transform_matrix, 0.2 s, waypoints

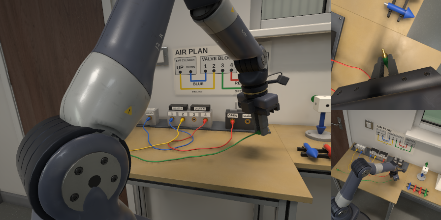R 516 -279 83, 16 -19 -97, -77 -64 0, 13. Camera -122 -190 318, 91 31 -25, 31 -95 -6
matrix: 0.617 -0.770 0.161 0.516 -0.746 -0.637 -0.194 -0.279 0.252 -0.001 -0.968 0.083; gripper: 0.013

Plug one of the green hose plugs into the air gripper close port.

matrix: 0.780 -0.592 0.204 0.549 -0.574 -0.806 -0.144 -0.268 0.250 -0.004 -0.968 0.085; gripper: 0.000
